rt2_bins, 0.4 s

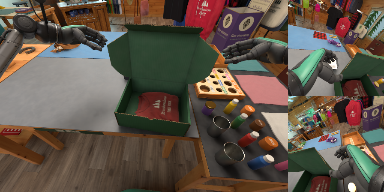R 551 -245 288, 21 81 -54, 97 -25 0, 54, tips 15 12 124, 21 81 126, 4 81 126, -12 82 122, -27 84 109. L 603 230 293, 4 -84 -55, -100 -5 -1, 54, tips 15 -12 124, 21 -81 125, 4 -81 125, -12 -82 122, -27 -84 109. Base. Head 6 40. Camera 134 8 503, 68 7 -73, 10 -100 -1

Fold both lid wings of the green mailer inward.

0 151 128 126 114 131 154 112 128 128 128 128 128 128 128 128 128 128 128 128 128 128 128 150 124 127 142 129 104 111 128 128 128 128 128 128 128 128 128 128 128 128 128 128 128 128 128 128 128 128
